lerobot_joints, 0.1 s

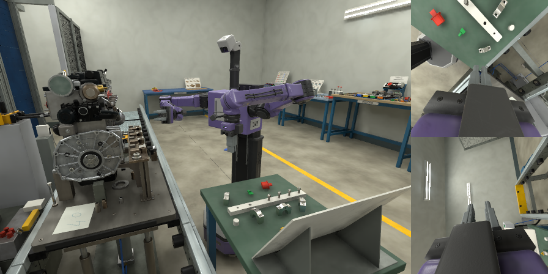R joints 89 51 85 123 -34 56 1, 595 -59 362, 90 42 15, 12 10 -99, 26. L joints 144 59 40 103 82 102 -85, 484 336 253, 0 1 -100, 100 10 0, 6. Torso joints 667. Base. Camera 1169 886 587, -66 -69 -30, -72 70 -2
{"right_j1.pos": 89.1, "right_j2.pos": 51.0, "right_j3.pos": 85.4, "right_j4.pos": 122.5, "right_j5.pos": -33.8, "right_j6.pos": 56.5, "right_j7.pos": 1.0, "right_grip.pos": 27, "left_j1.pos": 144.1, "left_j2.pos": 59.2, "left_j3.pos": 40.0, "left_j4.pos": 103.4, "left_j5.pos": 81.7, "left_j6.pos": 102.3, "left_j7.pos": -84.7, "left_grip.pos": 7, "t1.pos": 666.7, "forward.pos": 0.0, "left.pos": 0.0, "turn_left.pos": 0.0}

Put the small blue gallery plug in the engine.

{"right_j1.pos": 82.2, "right_j2.pos": 45.5, "right_j3.pos": 84.2, "right_j4.pos": 122.9, "right_j5.pos": -46.9, "right_j6.pos": 52.2, "right_j7.pos": 9.2, "right_grip.pos": 27, "left_j1.pos": 141.3, "left_j2.pos": 53.7, "left_j3.pos": 44.1, "left_j4.pos": 103.1, "left_j5.pos": 85.8, "left_j6.pos": 100.2, "left_j7.pos": -96.2, "left_grip.pos": 0, "t1.pos": 666.7, "forward.pos": 0.0, "left.pos": 0.0, "turn_left.pos": 0.0}
